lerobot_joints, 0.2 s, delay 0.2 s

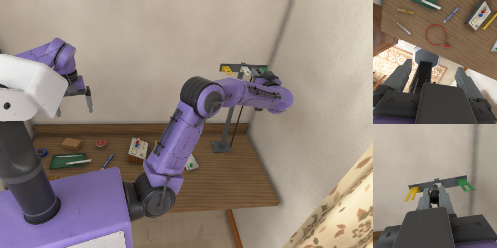R joints 162 25 -78 83 135 -84 -87, 419 -766 580, 97 -24 0, -24 -97 0, 20. L joints 132 1 76 66 92 119 -158, 482 -63 466, 0 0 -100, 0 -100 0, 94. Torso joints 817. Base. Camera -275 -143 986, 70 -34 -63, -36 -93 10
{"right_j1.pos": 162.3, "right_j2.pos": 24.8, "right_j3.pos": -77.7, "right_j4.pos": 82.7, "right_j5.pos": 135.3, "right_j6.pos": -83.6, "right_j7.pos": -87.1, "right_grip.pos": 21, "left_j1.pos": 131.6, "left_j2.pos": 0.7, "left_j3.pos": 76.5, "left_j4.pos": 66.0, "left_j5.pos": 91.8, "left_j6.pos": 118.8, "left_j7.pos": -157.5, "left_grip.pos": 100, "t1.pos": 816.7, "forward.pos": 0.0, "left.pos": 0.0, "turn_left.pos": 0.0}

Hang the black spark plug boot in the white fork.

{"right_j1.pos": 160.1, "right_j2.pos": 26.4, "right_j3.pos": -75.6, "right_j4.pos": 79.6, "right_j5.pos": 135.7, "right_j6.pos": -81.6, "right_j7.pos": -87.3, "right_grip.pos": 1, "left_j1.pos": 131.6, "left_j2.pos": 0.6, "left_j3.pos": 76.4, "left_j4.pos": 65.9, "left_j5.pos": 91.8, "left_j6.pos": 118.8, "left_j7.pos": -157.6, "left_grip.pos": 100, "t1.pos": 816.7, "forward.pos": 0.0, "left.pos": 0.0, "turn_left.pos": 0.0}
